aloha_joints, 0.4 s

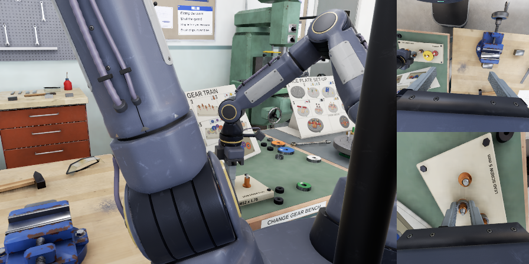R joints 6 49 19 98 -48 50 -31, 485 -137 39, 0 0 -100, -97 26 0, 25. L joints -21 9 1 78 -19 100 20, 402 193 417, 0 0 -100, 0 100 0, 110. Torso joints 577. Base. Camera -228 328 449, 86 -43 -29, -45 -90 1
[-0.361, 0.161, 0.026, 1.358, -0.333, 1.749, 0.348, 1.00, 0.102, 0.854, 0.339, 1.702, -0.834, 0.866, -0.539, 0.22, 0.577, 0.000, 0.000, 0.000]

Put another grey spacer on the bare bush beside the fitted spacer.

[-0.361, 0.162, 0.025, 1.358, -0.333, 1.749, 0.348, 1.00, 0.101, 0.856, 0.337, 1.702, -0.835, 0.865, -0.537, 0.36, 0.577, 0.000, 0.000, 0.000]
